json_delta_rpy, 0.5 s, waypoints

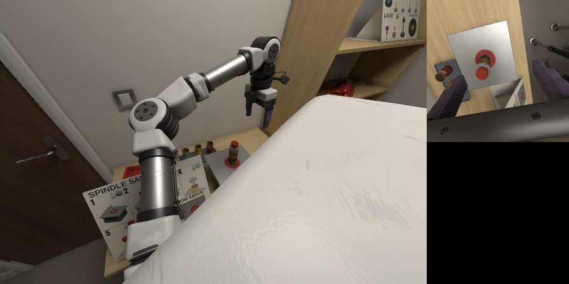R 422 -526 413, -8 -5 -100, -92 40 6, 93. Base. Camera 227 -62 705, 51 -56 -66, -74 -67 0

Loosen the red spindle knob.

{"arm": {"position": {"x": 56.6, "y": 22.8, "z": -110.8}, "rotation": {"roll": 2.6, "pitch": -4.5, "yaw": -35.8}, "grip": 0.60}, "base": {"forward": -0.2, "left": 0.2, "turn_left": 0.0}}
